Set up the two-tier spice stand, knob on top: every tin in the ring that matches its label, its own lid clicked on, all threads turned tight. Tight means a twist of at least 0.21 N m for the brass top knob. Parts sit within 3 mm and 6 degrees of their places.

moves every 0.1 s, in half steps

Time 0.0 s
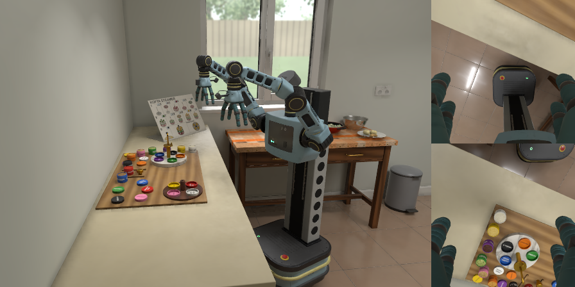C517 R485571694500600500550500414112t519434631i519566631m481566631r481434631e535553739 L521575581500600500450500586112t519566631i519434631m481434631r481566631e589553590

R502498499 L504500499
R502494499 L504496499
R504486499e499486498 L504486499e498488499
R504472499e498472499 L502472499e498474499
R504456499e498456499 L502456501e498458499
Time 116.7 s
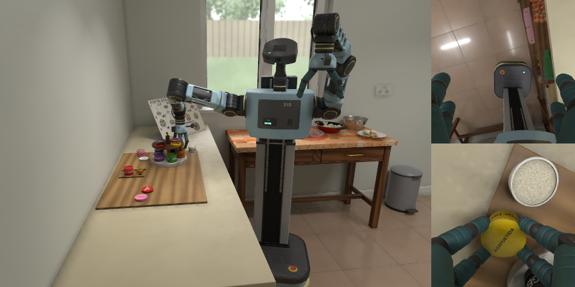C517 R449637685500600500551500414028t520479630i519523630m481523630r481478630e456546618 L590536513500600500401500516112t519566631i519434631m481434631r481566631e627514571

R499524502i502449457m503449458r503550460
R499522502i503449457m503449458r503550460
Rt499536478i500450460m500450460
hold
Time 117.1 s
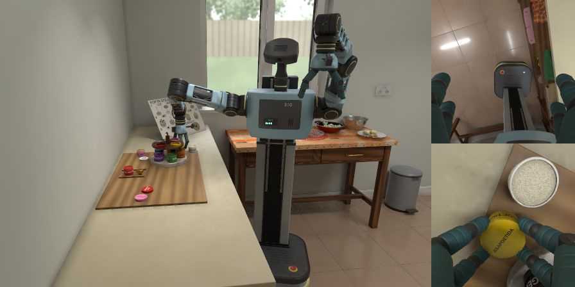C517 R449637685499600500551501414028t520479630i519523630m481522630r481478630e456546619 L590536512500600500401500516112t519566631i519434631m481434631r481566631e627514571

hold
R499506502
R502492501
R502476501
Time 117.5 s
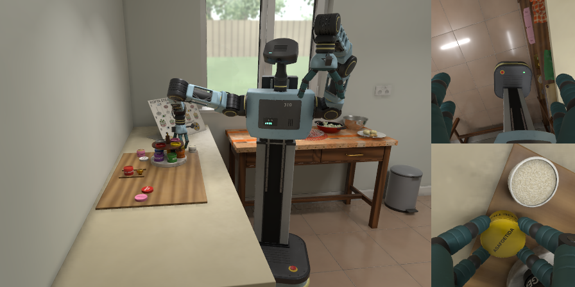C517 R449637685499600500551500414027t521480629i519523630m481522630r481478630e456546619 L590536513500600500401500516112t519566631i519434631m481434631r481566631e627514571

R503454503
R507418510500504500500
R511390512500510500500
R513372489500520500500
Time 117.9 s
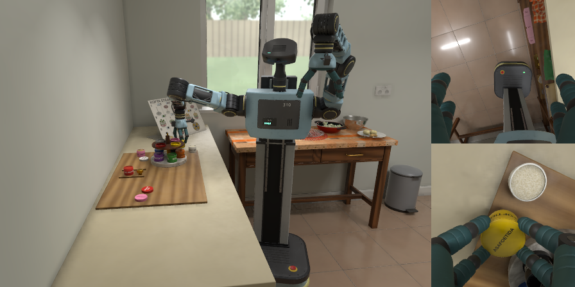C517 R450627686500600500549500413027t521480629i519523630m481522630r481478630e458544615 L589536513500600500401500516112t519566631i519434631m481434631r481566631e627514571

R512366451500532500500
R502366405500546500500
R497374368498554499500
R491404345498560499500
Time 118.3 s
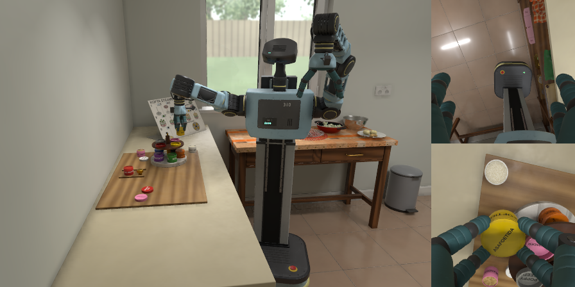C517 R450605674499600501529501404027t521480629i519523630m481522630r481478630e466540600 L589536513500600500401500516112t519566631i519434631m481434631r481566631e627514571

R488436338496560499500
R489468345496558499500
R489486357497554497500
R493496388497542497500
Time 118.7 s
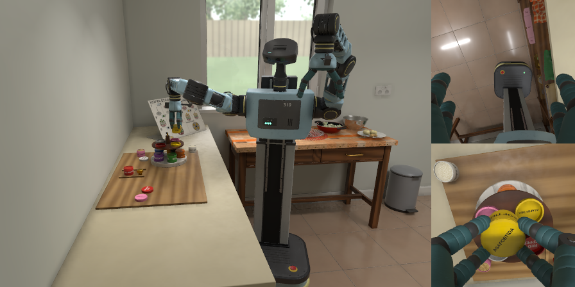C517 R447597649499600501497501400027t521480629i519523630m481522630r481478630e482544580 L590536513500600500401500516112t519566631i519434631m481434631r481566631e627514571

R498500420496530499500
R501500454498518499500
hold
hold
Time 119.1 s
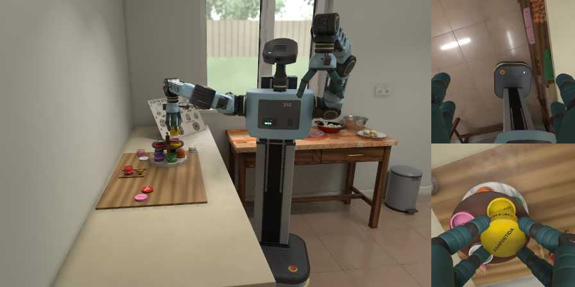C517 R447597638500600501483501401027t521480629i519523630m481522630r481478630e488548575 L589536513500600500401500516112t519566631i519434631m481434631r481566631e627514571

hold
hold
R503508505498500501500
R506520508
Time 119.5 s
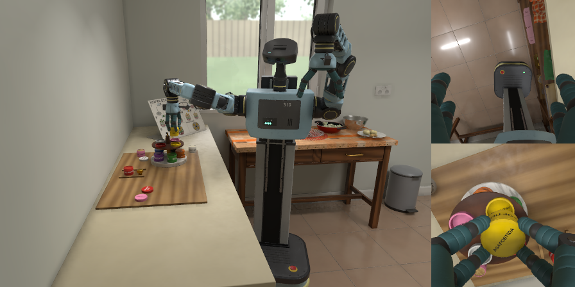C517 R447598638500600500483500401027t521480629i519523630m481522630r481478630e488548575 L589536513500600500401500516112t519566631i519434631m481434631r481566631e627514571

R507538510
R507548510
R506548508
R503540503
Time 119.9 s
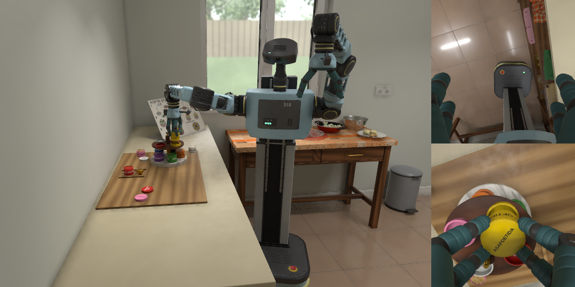C517 R447606639500600499483499401027t521480629i519523630m481522630r481478630e487549575 L589536513500600500401500516112t519566631i519434631m481434631r481566631e627514571

R504530501
R504522501
R501518502
R501516502
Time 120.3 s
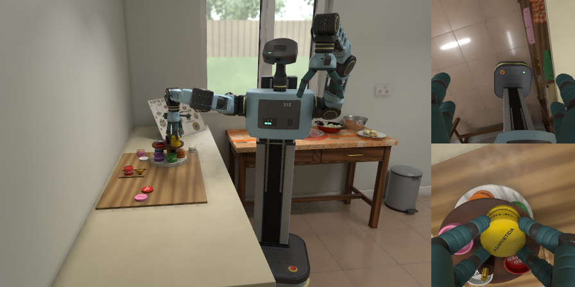C517 R447610639500600499483499401027t521480629i519523630m481522630r481478630e487550575 L590536513500600500401500516112t519566631i519434631m481434631r481566631e627514571

R501514502
R502510501
R502506501
hold
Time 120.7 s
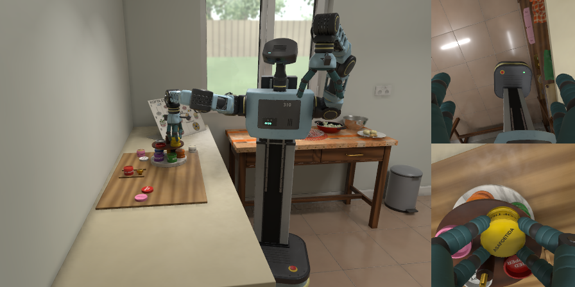C517 R447612639500600499483499401027t521480629i519523630m481522630r481478630e486551575 L589536513500600500401500516112t519566631i519434631m481434631r481566631e627514571

hold
Rt498527486i500457474m500458474r500543473
Rt499510496i500483494m500484494r500517494
Rt500499500i500501500m500501500r500499500
Rt500497500i500503500m500503500r500497500
Rt500496500i500504500m500504500r500496500
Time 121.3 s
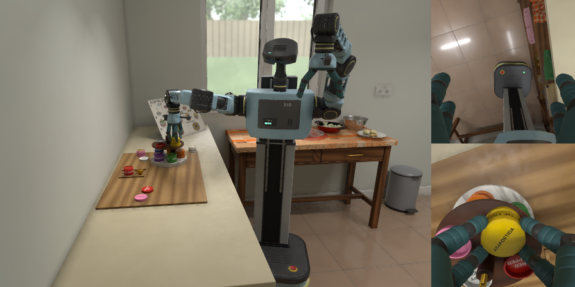C517 R447612639500600499483499401034t521476629i519526630m481526630r481474631e486551575 L590536513500600500401500516112t519566631i519434631m481434631r481566631e627514571

Rt499490501i500509500m500509500r500491500
Rt498489501i500510500m500510500r500490500
Ri500507501m500506501r500493501
Rt498497501i500502501r500497501
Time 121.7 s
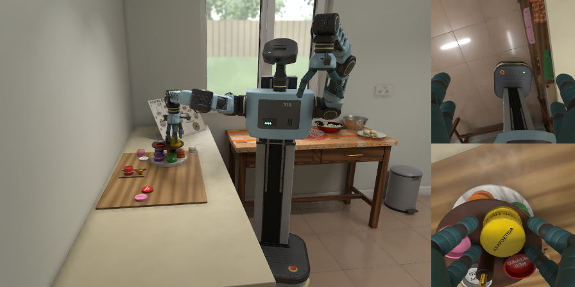C517 R447612639500600499483499401053t520465630i519535631m481534631r481466631e486551575 L589536513500600500401500516112t519566631i519434631m481434631r481566631e627514571

hold
R503496503m500499500r500501500
R503480503t500501500i500499500
R502460499
R498442485500494500500
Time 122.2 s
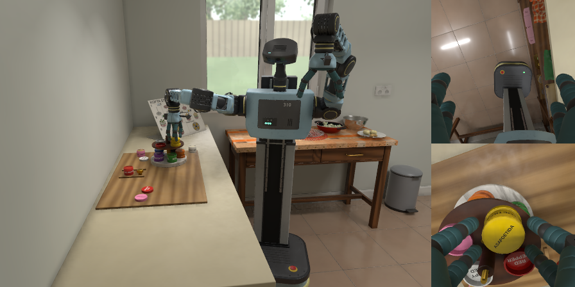C517 R447609639500600499483499401052t519466631i519534631m481534631r481466631e487550575 L589536513500600500401500516112t519566631i519434631m481434631r481566631e627514571

R494434465500488500500
R487450430500478500500
R479470394500468500500
R473488363500460500500
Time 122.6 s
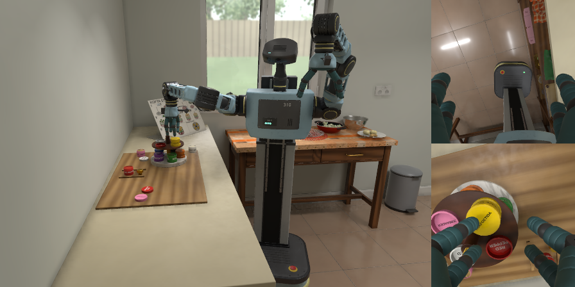C517 R445601630500600500493500400052t519466631i519534631m481534631r481466631e494549571 L590536513500600500401500516112t519566631i519434631m481434631r481566631e627514571

R468494345500456500500
R467498334498452499500
R467498332498450499500
R466500330498450499500
